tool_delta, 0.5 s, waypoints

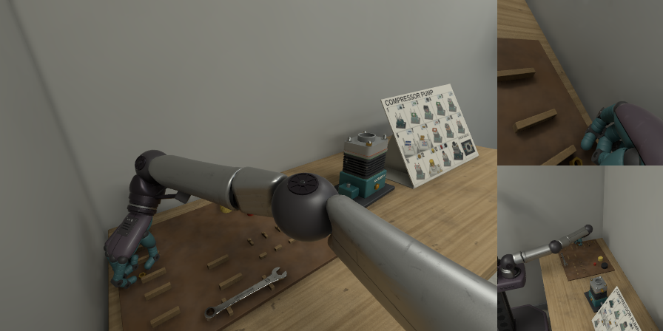R -267 403 382, 0 100 0, -45 -1 -89, 12, tips 18 28 106, 17 66 108, 6 44 74, -10 40 66, -21 39 60. Base. Camera 417, -3 40 92, 100 9 0

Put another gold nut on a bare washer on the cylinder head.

R500500509500500500498t500502500i500497500m500500500r500500500l500500500 B500500500
